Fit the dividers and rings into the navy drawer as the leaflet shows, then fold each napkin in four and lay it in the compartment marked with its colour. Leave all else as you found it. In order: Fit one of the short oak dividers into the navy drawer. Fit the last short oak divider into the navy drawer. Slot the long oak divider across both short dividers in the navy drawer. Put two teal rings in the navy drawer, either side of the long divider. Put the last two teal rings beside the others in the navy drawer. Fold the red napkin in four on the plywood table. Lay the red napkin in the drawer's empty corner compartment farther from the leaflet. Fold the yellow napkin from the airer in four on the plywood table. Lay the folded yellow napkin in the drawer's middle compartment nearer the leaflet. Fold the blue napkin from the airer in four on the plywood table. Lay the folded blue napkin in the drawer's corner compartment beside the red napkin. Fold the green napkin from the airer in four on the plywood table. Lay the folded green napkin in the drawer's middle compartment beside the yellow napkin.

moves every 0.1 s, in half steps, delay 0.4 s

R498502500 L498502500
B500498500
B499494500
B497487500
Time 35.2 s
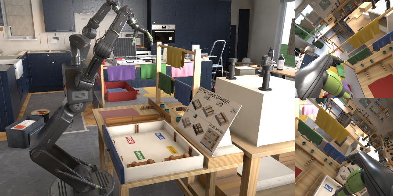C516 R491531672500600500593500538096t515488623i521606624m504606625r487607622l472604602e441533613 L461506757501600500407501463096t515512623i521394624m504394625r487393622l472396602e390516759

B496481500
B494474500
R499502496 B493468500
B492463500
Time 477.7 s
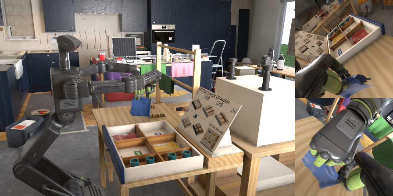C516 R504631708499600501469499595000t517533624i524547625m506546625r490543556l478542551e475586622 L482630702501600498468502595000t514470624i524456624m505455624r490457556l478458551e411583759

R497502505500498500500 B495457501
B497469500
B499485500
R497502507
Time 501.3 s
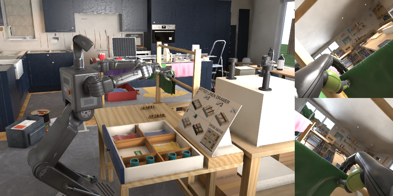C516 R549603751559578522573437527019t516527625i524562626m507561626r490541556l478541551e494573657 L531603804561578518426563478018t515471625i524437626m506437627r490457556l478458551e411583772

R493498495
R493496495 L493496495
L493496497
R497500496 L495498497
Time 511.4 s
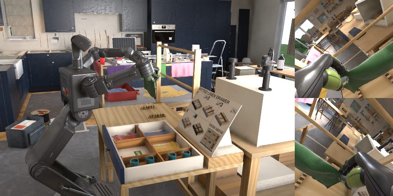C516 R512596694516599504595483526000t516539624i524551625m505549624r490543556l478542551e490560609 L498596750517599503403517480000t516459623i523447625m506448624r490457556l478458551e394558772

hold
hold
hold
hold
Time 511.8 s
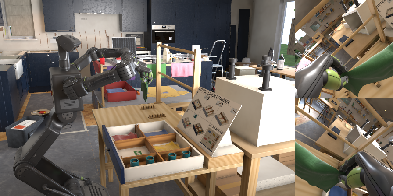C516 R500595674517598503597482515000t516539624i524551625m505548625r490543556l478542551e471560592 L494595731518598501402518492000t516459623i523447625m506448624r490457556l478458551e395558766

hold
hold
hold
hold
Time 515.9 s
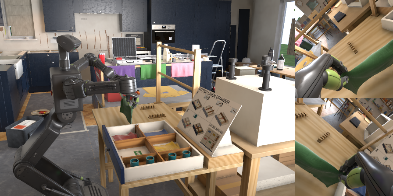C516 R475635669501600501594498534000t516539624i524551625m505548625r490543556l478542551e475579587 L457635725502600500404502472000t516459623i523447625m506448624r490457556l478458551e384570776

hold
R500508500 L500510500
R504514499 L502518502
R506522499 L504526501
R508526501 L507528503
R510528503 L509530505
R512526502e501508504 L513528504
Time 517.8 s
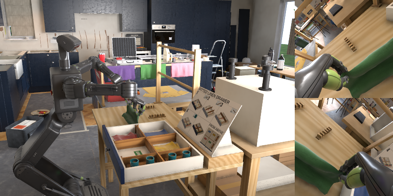C516 R488650673495600498594505535000t516539624i524551625m505548625r490543556l478542551e476586590 L468651730495600499404495472000t516459623i523447625m506448624r490457556l478458551e394577773

R519526507497500507500 L519526505499500504500
R519526507499500504500 L519524507499500504500
R519526505499500504500 L519524505499500506500
R519526505499500506500 L519526505499500506500
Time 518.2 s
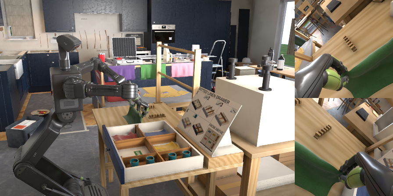C516 R492655674491600497593510535000t516539624i524551625m505548625r490543556l478542551e476589592 L473656731491600497404490472000t516459623i523447625m506448624r490457556l478458551e398579771

R519524505499500506500e502502514 L519526505499500504500
R519524505499500504500e502504516 L517524508499500504500e518508487
R519524505499500504500 L517522506499500506500e520504485
R521522507499500506500 L521518507499500506500e522502483
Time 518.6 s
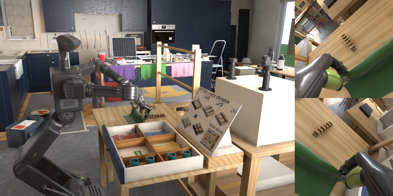C516 R497660676487599495593514535000t516539624i524551625m505548625r490543556l478542551e477591595 L477661732486599496405486472000t516459623i523447625m506448624r490457556l478458551e402582768

R521530505497500507500 L519526505497500507500e518514485
R519524507497500507500 L519520505497500505500
R515518506 L517514504499500504500
R512516502500500502500 L513512504
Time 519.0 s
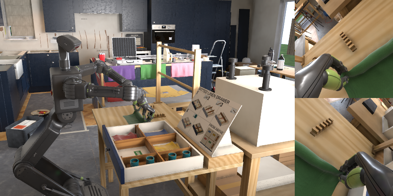C516 R501665677482598494592519534000t516539624i524551625m505548625r490543556l478542551e477593599 L481666734482598495406481473000t516459623i523447625m506448624r490457556l478458551e406584765

R506508501500500502500 L504508501500500502500
hold
hold
hold
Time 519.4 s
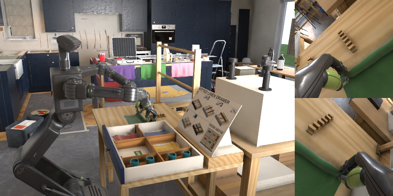C516 R505670679478597492591524534000t516539624i524551625m505548625r490543556l478542551e477596602 L486670735477597493407476473000t516459623i523447625m506448624r490457556l478458551e409587763

hold
R500500500500504500500t501512495i498494497m501496497r500500501 L500498500500496500500t500490496i499506498m500503498r500500501l500500501
R502498500500508500500t500500499i500505500m502508500r500498503l500499501 L502496502500492500500t500502499i500496500m500493500r500501504
R502496500t499486501i501520502m501516501r501497506l500499504 L504496501t499515501i500486500m500482501r500502508l501502504
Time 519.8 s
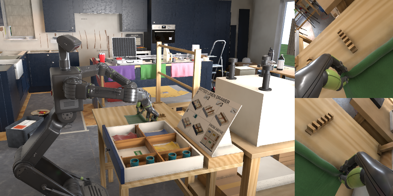C516 R506670679477597492591524534000t516539624i524551625m505548625r490543556l478542551e477596602 L486670735477597493407476473000t516459623i523447625m506448624r490457556l478458551e410587762

R504496501t499481501i501520500m500519500r500498508l501498505 L504496501t499520502i500481501m500480502r500501506l501503507
R507496503t499483501i499516499m500518500r500499507 L506496501i500484500
R508496503i499507499m500511500l500500502 L508496501i500492500m500494500r500500502
R510496503m500505501l500500502 L510498503t500503500r500500502l500500502
R513496504 L513496504
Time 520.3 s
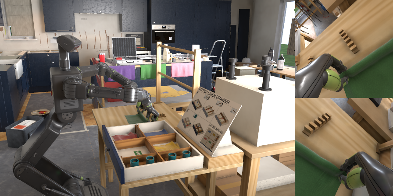C516 R506670679477597493592524531013t516533624i525563627m506559625r490540560l478541554e477596603 L487669736477597492408476470014t516467623i523438625m506437625r490459562l478460554e410587762

R515496504l500500502 L515496504r500501501
R515496504 L517496506r500501501
R513490504501500494500 L513490504501500496500
R508482503503500490500 L508482501503500490500
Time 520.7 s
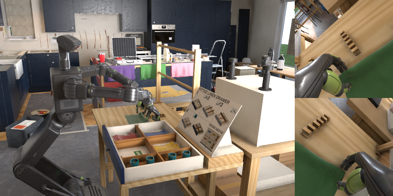C516 R509669680477597492592524531038t515520624i524573625m506573625r490540566l478540558e477596605 L489668736477597492408476470037t515479624i523427625m506427625r490459565l478461559e411587761

R502472500504500487500l501499501 L502472500504500487500
R498466498504502487500e502478488 L496466501504500487500
R492462497504500487500e502472484 L490462497504500487500e482468515
R485464496505500489500 L485464494505500489500
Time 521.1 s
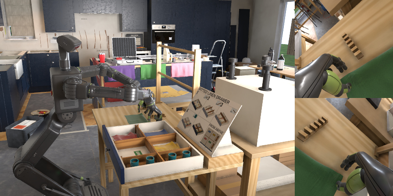C516 R512667681479598493593522531039t515520624i524573625m506573625r490540566l478540559e477595605 L492667737479597493407478470038t515479624i523427625m506427625r490460566l478461559e412587760

R489476495503500493500 L489476495
L493496497500500498500
hold
hold
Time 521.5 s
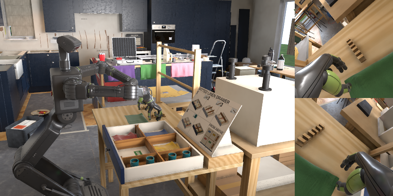C516 R512659681488599496594512531039t515520624i524573625m506573625r490540566l479539560e477590601 L492659737488599496406488469038t515479624i523427625m506427625r490460566l478461559e408581763

R496500503500494500500t500498500i500503500m500503500 L493502497500506500500t500503500i500497500m500497500
R495500507500488498500 L491500491500512498500
R493498511502482498500t500498500 L486500488500516498500
R492498515502478498500 L484498484500522498500
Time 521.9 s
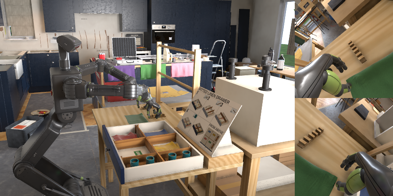C516 R511657681490599497594510531039t515520624i524573625m506573625r490540566l479539560e477590601 L491657737490599496405490469038t515479624i523427625m506427625r490460566l478461559e407580764

R492496517504472497500 L479498481499528496500
R491496520504468497500 L477498477499532496500
R491496520504466497500 L475498477499534496500
R491496521503466495500 L475496477499534494500e482494513
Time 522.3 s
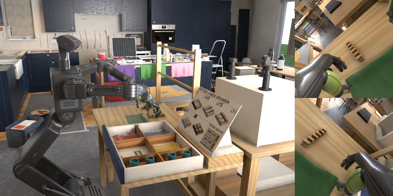C516 R510657683491600497591509541043t515518624i524576625m506576625r490540566l479539560e477590600 L489657735491600497403490478043t515482624i524424625m506424625r490460566l478461559e405580766

R491496521503466495500 L475496477499534494500
R491496523504466497500 L474498475499536496500
R491496521504466497500e501496506 L474500475499534496500
R491496521504466497500 L475498477499534496500
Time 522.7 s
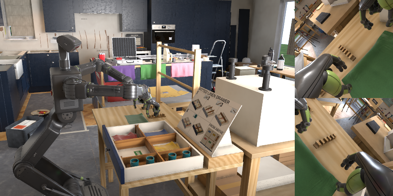C516 R509656687494600497579507561043t515518624i524576625m506576625r490540566l479539560e477590600 L484656731493600499400493502043t515482624i524424625m506424625r490460566l478461559e400580769

R491496521503466495500 L475498477499534496500
R491496521503466495500 L477498477499534496500
R489500522504466497500 L478502475497534496500
R489504520502466498500 L480504475497534496500e498510502
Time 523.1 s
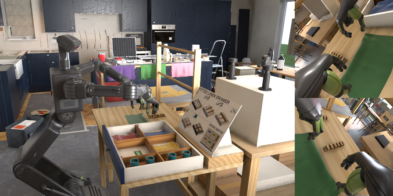C516 R507655692497600498561503579043t515518624i524576625m506576625r490540566l479539560e477590601 L479656726497600500404497527043t515482624i524424625m506424625r490460566l478461559e397580772

R485510520502464500500 L486510474500534498500e508514497
R483516521502464500500 L492514469500534498500e513522494
R483522521502466500500 L494520469500536500500e517530492
R483520521502466500500 L494518471500536500500e515528492
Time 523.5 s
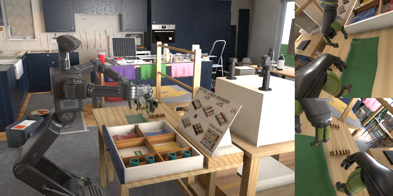C516 R505655697500600500539500592043t515518624i524576625m506576625r490540566l479539560e477593603 L475655721500600500414500551043t515482624i524424625m506424625r490460566l478461559e395582773

R481520521500464500500 L492520469500534500500e519528489
R481518521500464500500 L494518469498534498500e518530487
R481518521502466500500 L494518469498534498500
R483520521502466500500 L496518470500534498500
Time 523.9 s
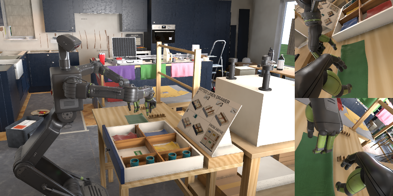C516 R502658702500600501514499599043t515518624i524576625m506576625r490540566l479539560e476598608 L473658715500600500430500572043t515482624i524424625m506424625r490460566l478461559e398587771

R484524516502470498500 L494524473500532500500
R486524516502476498500 L497526476500528500500
R490526512500484500500 L497526482500520500500
R491524507500490500500 L500526488500514500500
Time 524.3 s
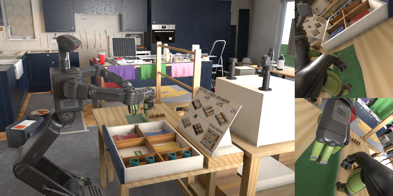C516 R498661706499600502488498599043t515518624i524576625m506576625r490540566l479539560e474604615 L472662708501600498450502587043t515482624i524424625m506424625r490460566l478461559e402594769

R494518503500494500500 L501522492500508500500
R494512503 L499514496500504500500
R496506501 L498508498
hold
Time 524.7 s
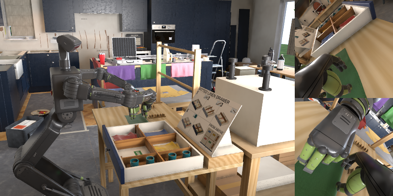C516 R496667710499600502472498596043t515518624i524576625m506576625r490540566l479539560e472608621 L472667704500600498467502594043t515482624i524424625m506424625r490460566l478461559e405599765

hold
hold
R500506498 L500504500
R500512498 L500510500
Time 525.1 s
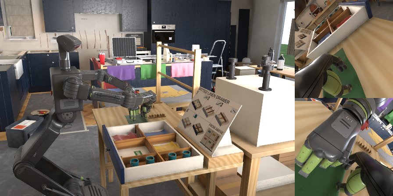C516 R495669710499600502470498595043t515518624i524576625m506576625r490540566l479539560e472609622 L472670703500600498470502595043t515482624i524424625m506424625r490460566l478461559e406601764

R500518498 L500514498
R500520498 L502516498
R500518498 L502514498
R500514498 L500510498
L498508500
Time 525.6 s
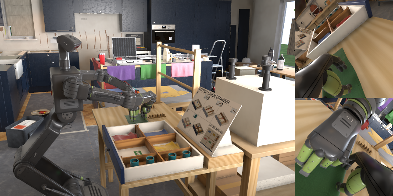C516 R495670710499600502470498596043t515518624i524576625m506576625r490540566l479539560e471610622 L472671703500600498470502595043t515482624i524424625m506424625r490460566l478461559e406602764

hold
hold
R500510498t500505500i500495500m500495500 L498510500t500494500i500505500m500505500e502496500
R500514498 L498514500
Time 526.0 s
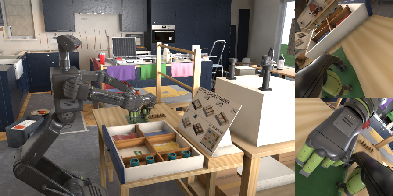C516 R495673710499600502471498596043t515518624i524576625m506576625r490540566l479539560e471611622 L473673703500600498470502595044t515483624i524424625m506424625r490460566l478461559e406603764

Ri500495500m500495500 Li500505500m500505500
Ri500495500m500495500 L498514498500502500500t500499500i500505500m500505500
Ri500495500m500495500 Li500505500m500505500
Rt499504500i500494500m500495500 Li500505500m500505500
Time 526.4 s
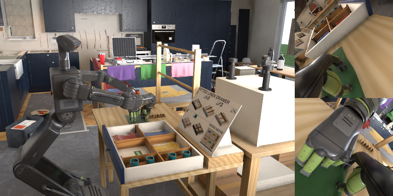C516 R496673710499600502471498596039t516519624i524573626m506573625r490540566l479539560e471612623 L473673703500600498470502595039t515481625i524427625m506428625r490460566l478461559e407602763

Rt499500500i500494500m500495500 L496514503t500499500i500506500m500505500
R498512500i500494500m500495500 Li500506500m500505500
Ri500494500m500495500 Li500506500m500505500
Ri500494500m500495500 L496512503i500506500m500505500
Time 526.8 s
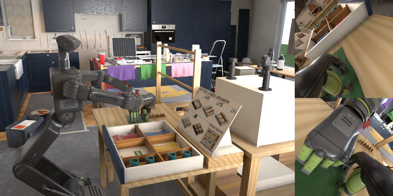C516 R496673710500600501471498596033t516519624i524567626m506567625r490540566l479539560e471612623 L473673702501600499470501595034t515482625i524432626m506433625r490460566l478461559e407602763

Ri500494500m500495500 Li500506500m500505500
R499510496i500493500m500495500 Li500507500m500505500
Ri500493499m500495500 L496512503i500507500m500505500
Ri500492499m500494500 L496510503i500507499m500505500
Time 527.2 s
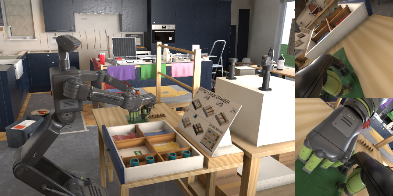C516 R496673710499600502471498596028t516518624i524560626m506561626r490540566l479539560e471612623 L473673702501600498470502595028t515482625i524438626m506439625r490460566l478461559e407602763

R499508496i499493499m500494500 Li500508499m500505500
Ri499494499m500494500 L496508503i500507499m500505500
R500506498m500494500 Li500506499m500505500
R500504498t500511499i499497499m500497498l500500499 L496506503t500496500i499503499
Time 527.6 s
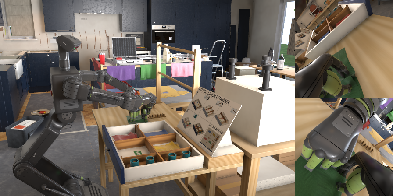C516 R496673710499600502471498596020t516518624i524553626m506554626r490540566l479539560e471612623 L473673702501600498470502596021t515482625i524446626m506445625r490460566l478461559e407602763

Rt501519497i498494497m499494496r500500497l500500498 Lt501487499i498504499m500504498r500500499l501500499
Rt501525495i497490496m499492495l501500497 Lt501479496i497507497m499507496r500500497l501500497
Rt501519495r500500497 L496504501t502475494i497510496m499509495
Rt501518495m499492497r500500497l501501497 Lt502480494m499509496r500500497l501500497
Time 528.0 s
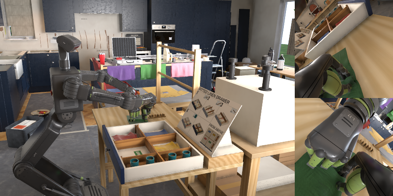C516 R496673710499600502471498596011t516521624i523547625m506547625r490540566l479539559e471612623 L473673703501600498470502596014t515481625i524453625m506451626r490460566l478461559e407602763

Rt501518494r500500497 Lr500500497l501499497
Rt501519495i496494497m498492496r500500497l500500498 Lt502481494i497506497
Rt501519494r500500497l500500498 Lr500500497l500500498
Rl500500498 Lm500507496r500499497l500500498
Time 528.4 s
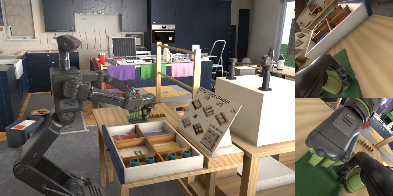C516 R496673710499600502471498596000t516530624i524544624m507546624r490540562l479539556e471612623 L473673703501600498470502596000t515470624i524456623m506455623r490460563l479461556e407602763

Ri498492496r500501498l500501498 Lt502481494l500500498
Rm499492495r500501498 Lr500499498l500499498
Rl500501499
Rt501519494i496494497r500501499l500501499 Lr500499498l500499499
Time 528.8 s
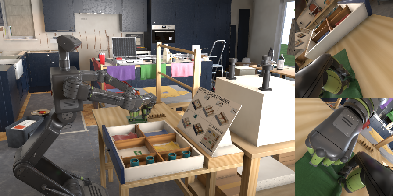C516 R496673710499600502471498596000t515531624i522545624m506545625r490539559l479540553e471612622 L473673703501600498471502596000t515470624i524455624m504456624r490460559l479460553e407602763

Ll500499499
Rr499502499l500501499 Lr499499499
Ri496493497 Lr499498499
hold
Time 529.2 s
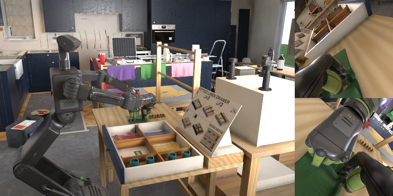C516 R496673710499600502471498596000t516531624i525545624m504545624r490541557l478541551e471612622 L473673703500600498471502596000t515470624i524455624m504456624r490459557l478459551e407602763

Rr500501499
Ri497492496
Rr500501500
hold
R498502498 L496502501
Re502492498
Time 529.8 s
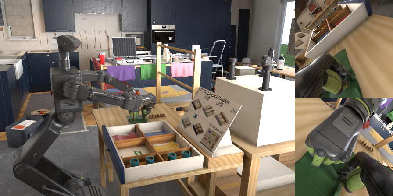C516 R496673710499600502471498596000t515532623i523546624m504545624r490543556l478542551e471612622 L473673703500600498471502596000t515470624i524455624m504456624r490457556l478459551e407602763

R500500498 L496500501
R500498498
R500496498 L498498498
R500494500 L498496498
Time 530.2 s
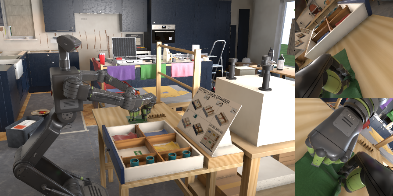C516 R495673710499600502471498596000t515532623i524546624m504545624r490543556l478542551e471611622 L473672703500600498471502596000t515470624i524455624m504456624r490457556l478459551e407602764

R500492500 L498492500
R498490500 L498490500
R500488498 L500488498
R500486498 L500486498
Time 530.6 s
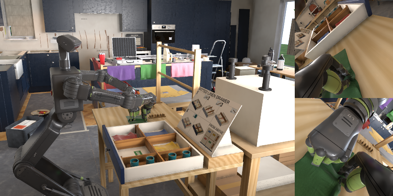C516 R496672710499600502471498596000t516532623i524546624m504545624r490543556l478542551e471610622 L472672703500600498471502596000t515469624i524455624m504456624r490457556l478459551e407601764

R500482498 L500482498
R498480498 L498480498
R498478498 L498478498
R498478498 L498480498
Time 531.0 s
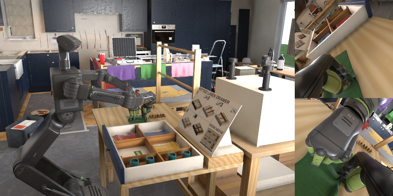C516 R496669710499600502471498596000t516532623i524546624m504545624r490543556l478542551e472609622 L473669703500600499471502596000t515469624i524455624m504456624r490457556l478459551e406600764

R500480500 L498480500
R500484500 L498484500
R498486500 L498486500
R498492498
